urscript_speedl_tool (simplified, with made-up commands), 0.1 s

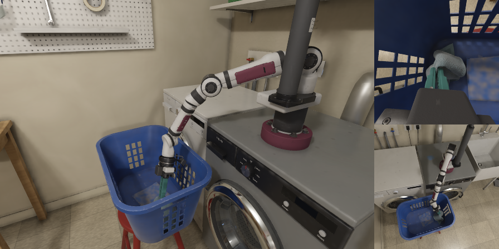R -108 622 598, -15 90 -40, -51 28 82, 4. Camera 1219, 0 43 90, 100 0 0

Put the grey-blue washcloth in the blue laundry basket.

speedl(in_tool([-0.017, 0.015, 0.048, 0.00, 0.00, 0.00]), a=5)
rq_move(115)
